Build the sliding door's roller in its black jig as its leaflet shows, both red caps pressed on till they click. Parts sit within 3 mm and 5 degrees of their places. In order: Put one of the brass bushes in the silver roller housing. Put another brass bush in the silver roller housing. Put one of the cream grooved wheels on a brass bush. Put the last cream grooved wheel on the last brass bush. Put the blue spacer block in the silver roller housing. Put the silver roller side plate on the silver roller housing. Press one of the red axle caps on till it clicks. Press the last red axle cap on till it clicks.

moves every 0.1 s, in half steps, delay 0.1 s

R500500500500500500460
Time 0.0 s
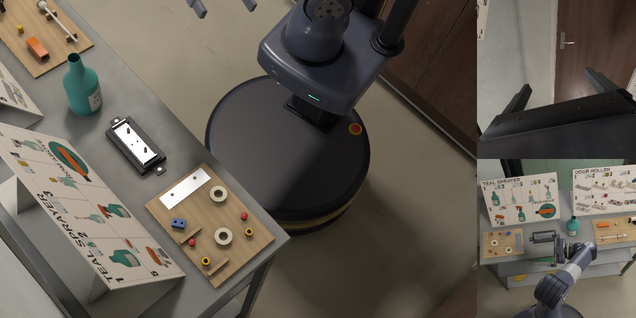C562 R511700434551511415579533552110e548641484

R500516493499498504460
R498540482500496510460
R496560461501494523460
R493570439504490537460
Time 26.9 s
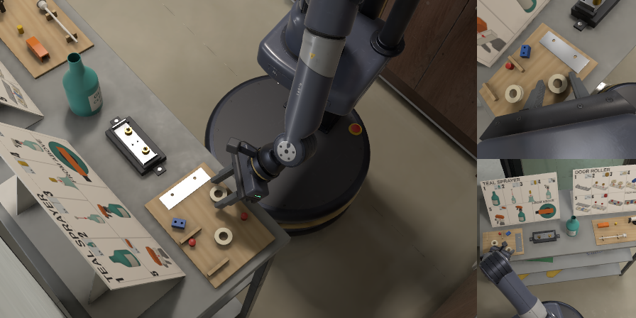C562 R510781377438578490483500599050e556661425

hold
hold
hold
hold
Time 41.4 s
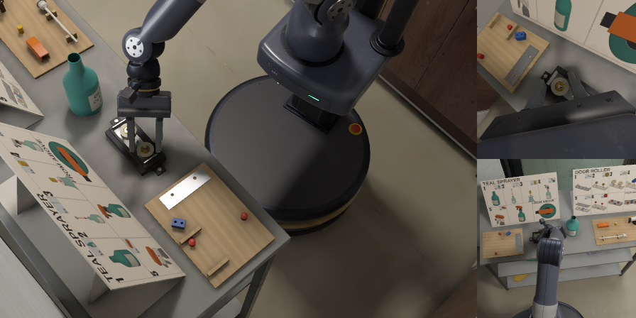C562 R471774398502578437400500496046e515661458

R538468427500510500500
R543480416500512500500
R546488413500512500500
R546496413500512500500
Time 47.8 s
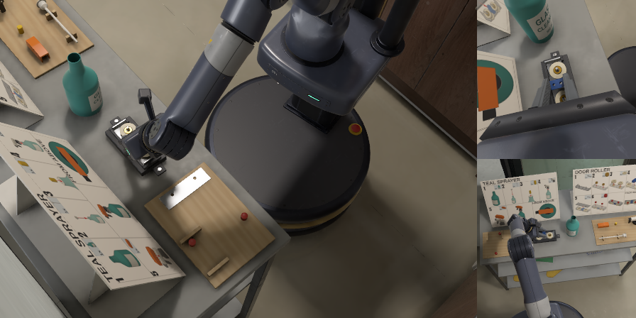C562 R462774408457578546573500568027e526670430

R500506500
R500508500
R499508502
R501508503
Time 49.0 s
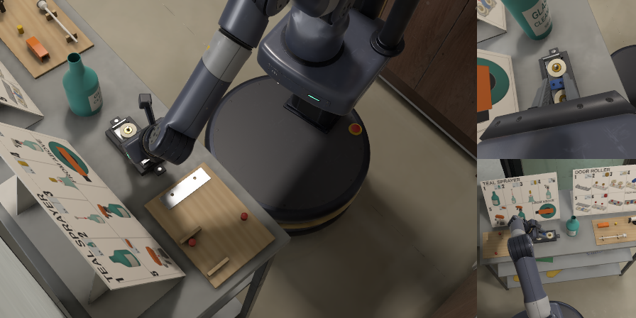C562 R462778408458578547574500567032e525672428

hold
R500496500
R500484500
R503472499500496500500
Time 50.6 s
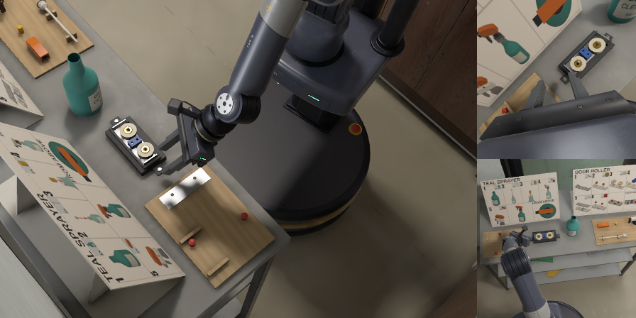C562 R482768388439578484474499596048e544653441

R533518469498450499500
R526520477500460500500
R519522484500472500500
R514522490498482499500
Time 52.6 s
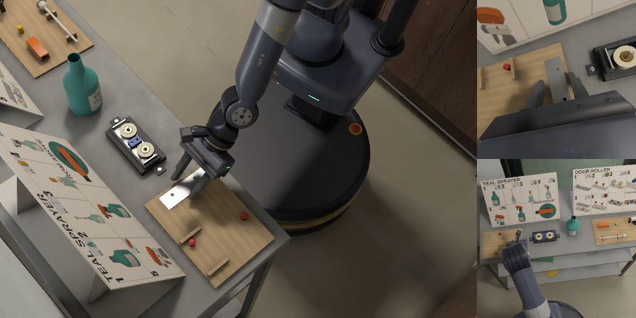C562 R492781379454578458432499573048e539658436

hold
R501500503
hold
hold
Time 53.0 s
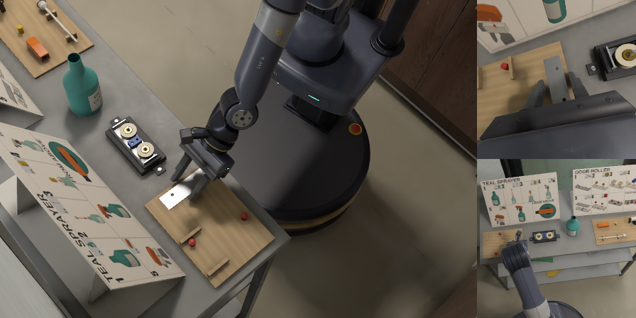C562 R492782379454578458432499573048e538659435

R499500502500500500476
hold
hold
hold
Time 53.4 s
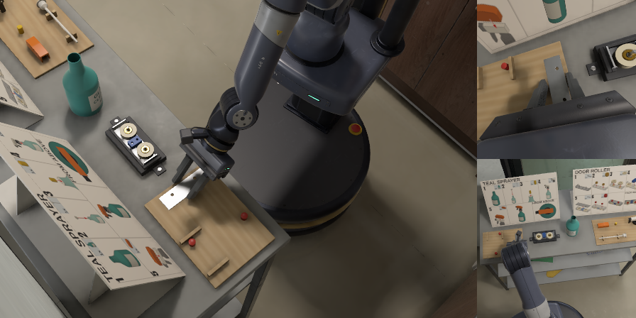C562 R492782379454578458432499573036e538659435

R499498502
R501488503
R502476501
R498470503500504500500
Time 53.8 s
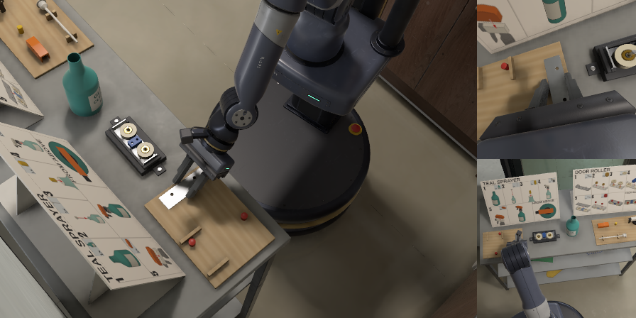C562 R492782380454578458432499573035e539658436

R495470507500508500500
R492470509499512502500
R489474512500516500500
R484476516500524500500
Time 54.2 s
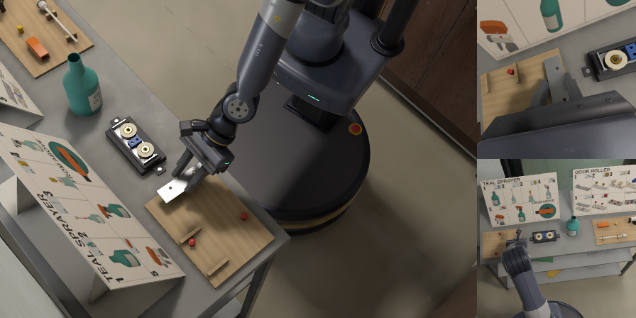C562 R491775380452578460436499577035e541655439

R478476521500532500500
R471478528500542500500
R465480534500552500500
R462482537500556500500
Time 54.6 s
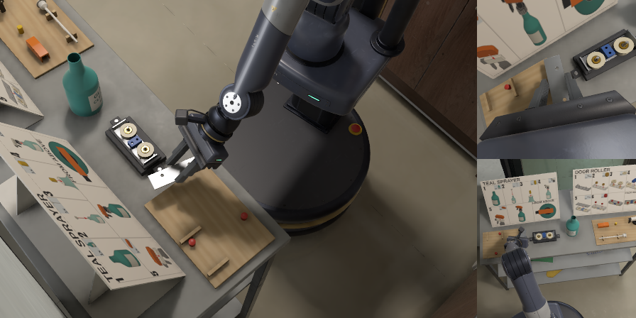C562 R486770385444578473456499590035e543653441

R464486538500558500500
R463488540500560500500
R461492539500558500500
R461496539499558502500
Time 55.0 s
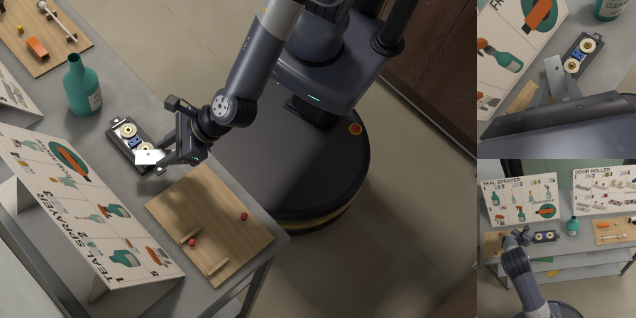C562 R478767393438578499498499600035e542655439

R462498537501558503500
R462500537502560501500
R464504538500560500500
R464510538500558500500
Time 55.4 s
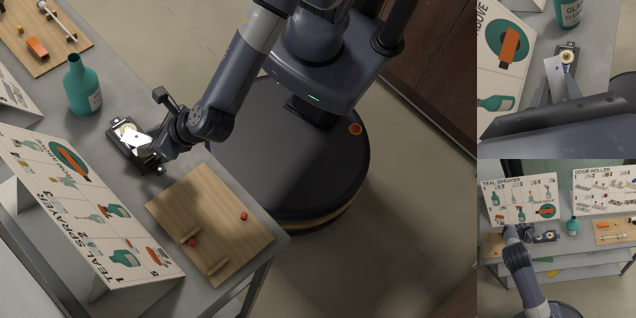C562 R469767401443578526541499591035e536660435

R466514535500554500500
R476520525500538500500
R488520514501518503500
R497512505501506503500
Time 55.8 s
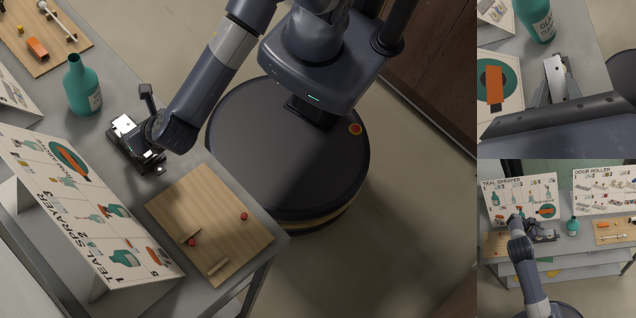C562 R462771408457578545572499569035e527668431

hold
hold
R501498503
hold
R501500503498500499500
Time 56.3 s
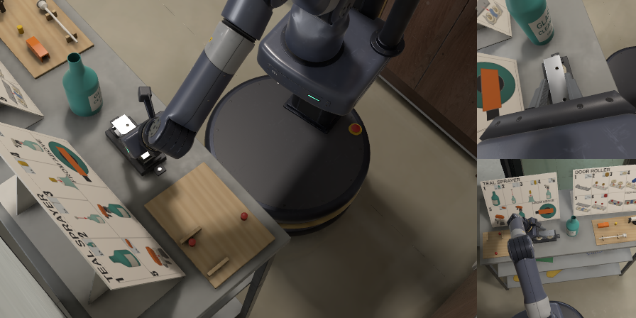C562 R462773408457577547574500567035e526669430

R500500500
R500504500
R502508501501500498500
R502510501
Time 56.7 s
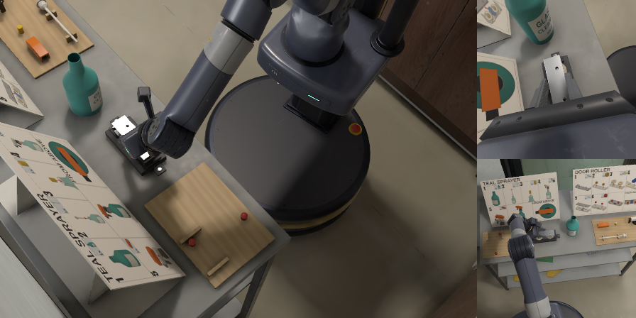C562 R462773408458578546574500567035e526669430

R502510501500500500500
R501510503
R501508503
hold
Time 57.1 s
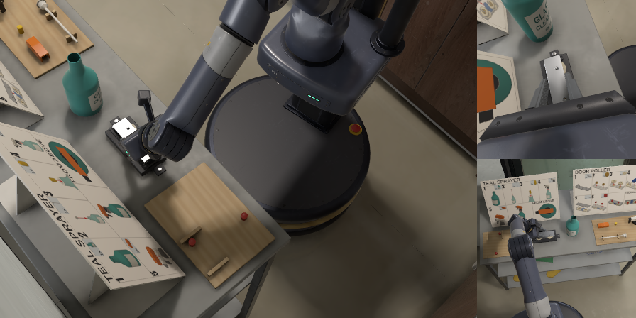C562 R462776408458578547574499567035e525671429

hold
R502500501500500500510
R502500501500500500509
hold
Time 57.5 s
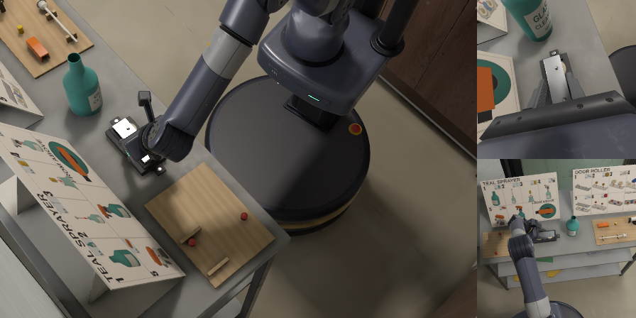C562 R462776408458578547574499567045e525671429

hold
R499496502
R499486502
R506476499500498500500
R527468485500484500500
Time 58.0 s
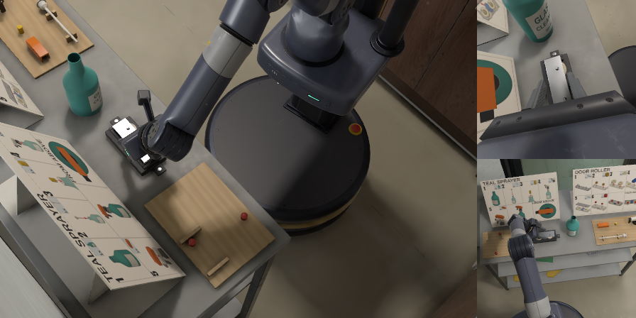C562 R462775408458578547574499568044e525671429

R552466468500470500500
R570470451500458500500
R580482444500452500500
R585488440499448502500
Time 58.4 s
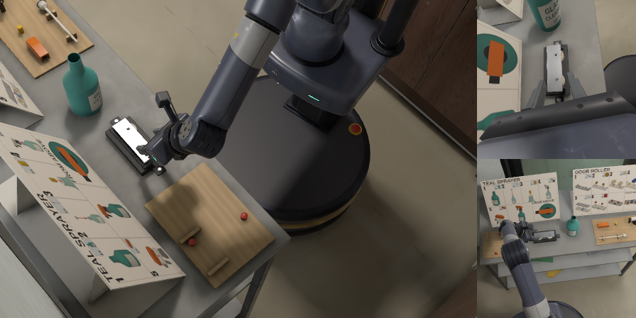C562 R474768399448578535555499584044e535664431

R587492441498448499500
R590496440498448499500
R588498439500448500500
R585500440500448500500
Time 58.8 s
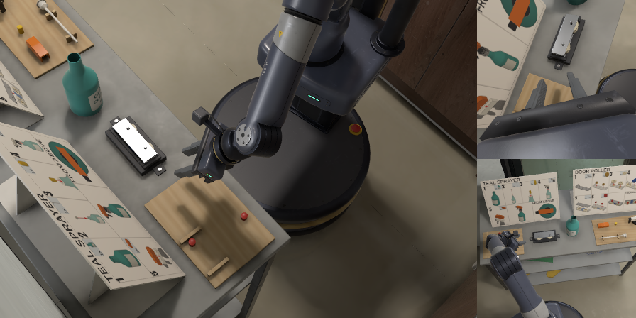C562 R493767386438578512519499598044e548658432

R585502440498450499500
R587506441498450499500
R587510441500448500500
R578516447500452500500
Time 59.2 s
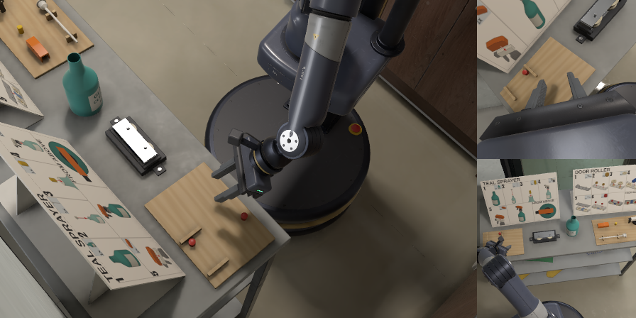C562 R512768372438578488480499598044e558656432

R564520457498462499500
R538520473498478499500
R518520488500490500500
R504512498500496500500
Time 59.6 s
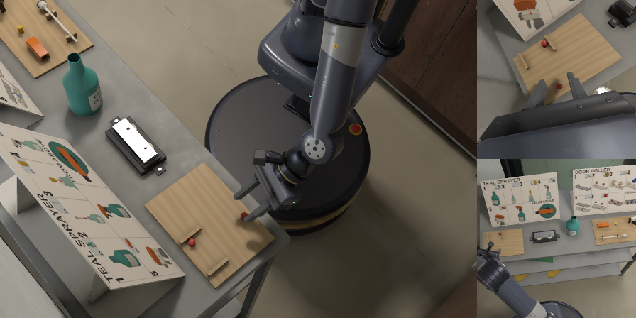C562 R524772364442577474458499591044e563657429

hold
hold
hold
hold
R499516502500500500483
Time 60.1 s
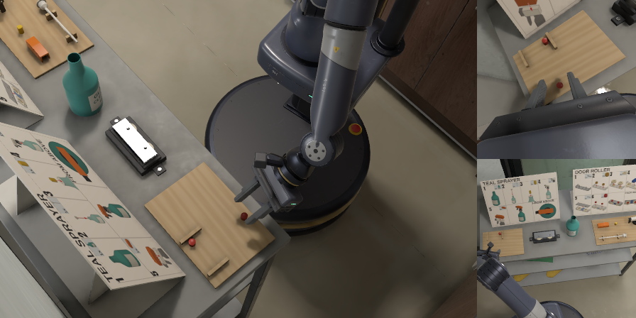C562 R525774364443577473457499590044e563658428

R499532502
R499536502
R499528502
R499514502
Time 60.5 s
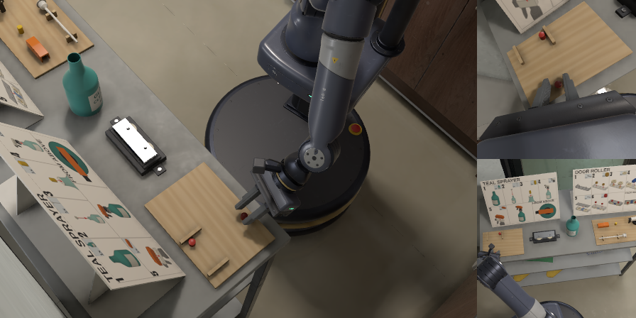C562 R524780364443578473457499590027e563661425

R499504502
hold
hold
R501498503498500499479
hold
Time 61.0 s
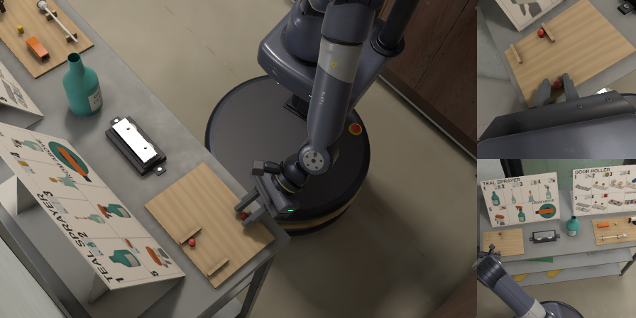C562 R524781364443578473457499590027e562662423

hold
hold
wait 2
R499492502
R499480502497500501500
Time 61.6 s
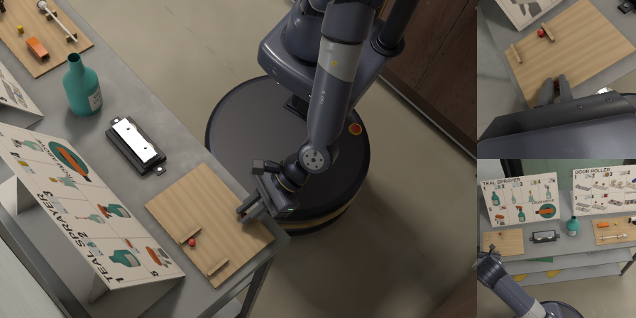C562 R524781364443578473457500590014e562662423

R486462510496494499500
R464446524496486499500
R440446541497476498500
R422458553499468497500
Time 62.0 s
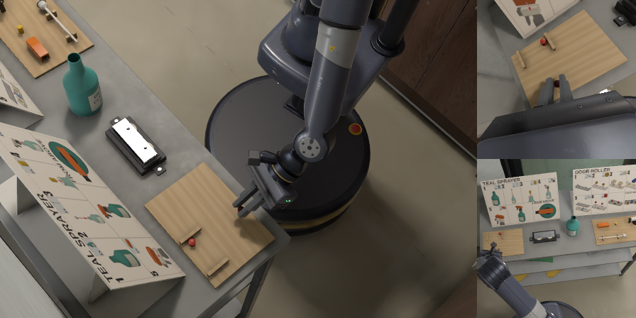C562 R521774366445577468452502588014e560656430

R413472559502466497500
R409480561503466499500
R409488561502466501500
R409492558502464501500
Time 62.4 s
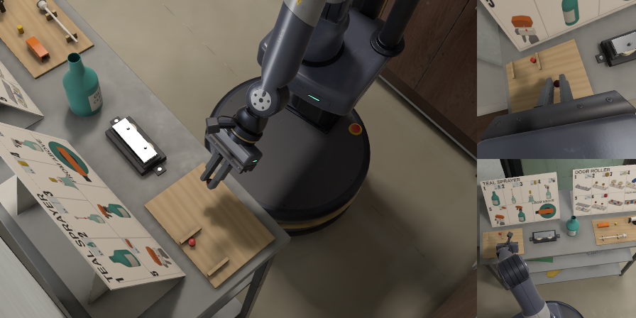C562 R503767378456578456432503573014e550649446

R409498561502464504500
R406502562501464506500
R411508558499466504500
R420514552498468503500
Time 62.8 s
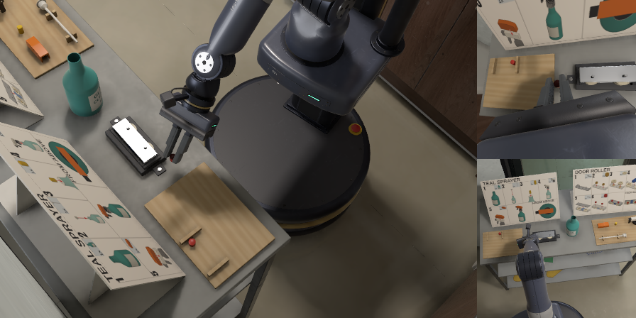C562 R483766391468578446414500552014e537650455

R438518540499474502500
R468520522500486500500
R487516508
R498508503
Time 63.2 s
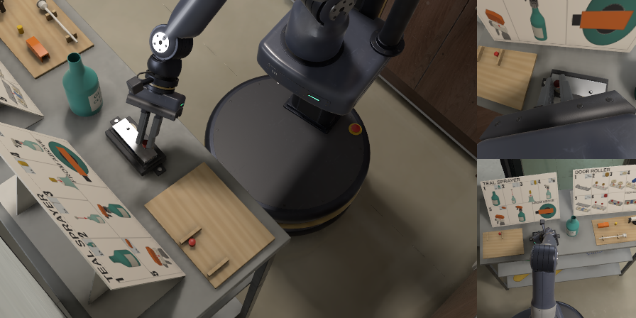C562 R470770400478577441406500535014e525654459

R500502500500500500500
hold
hold
R502498501
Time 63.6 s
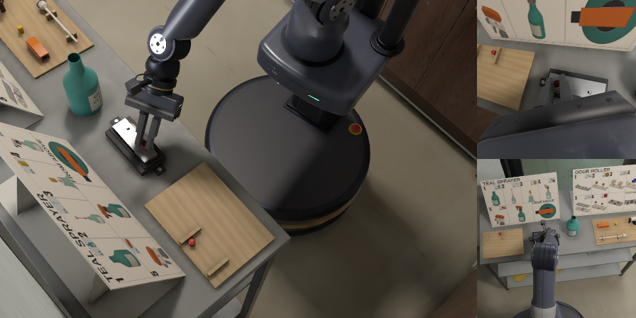C562 R469772400478578441406500534014e524655458

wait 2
R501502503502500501500
R501506503
R500510500
R500510500
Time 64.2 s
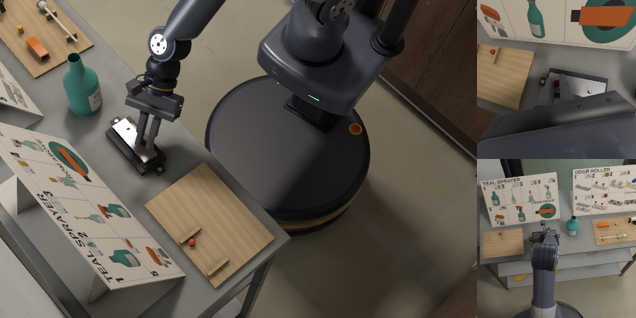C562 R469772400478578441406499534014e523655458

R499508502
R501506503
hold
hold
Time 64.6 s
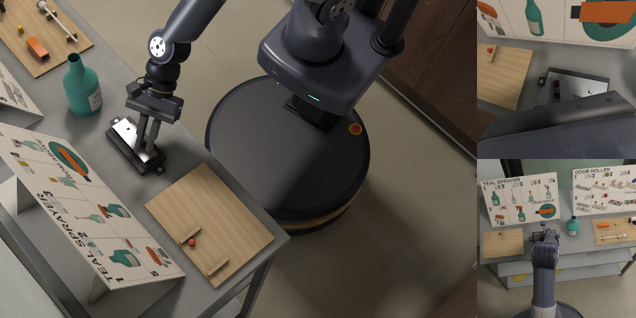C562 R469774400478578441406499534014e522656457

R502504501
R502508501
R502512501
R502514501
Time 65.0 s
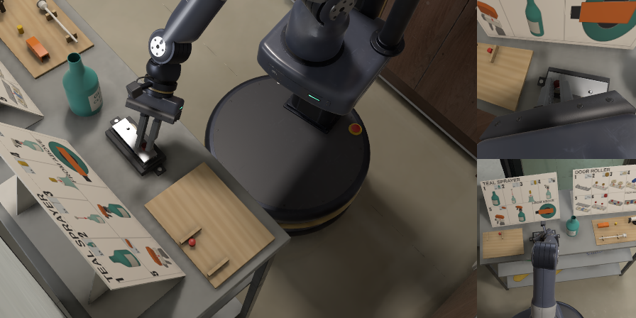C562 R469774400478577441406499534014e522656457

hold
hold
R500506500
R500500500
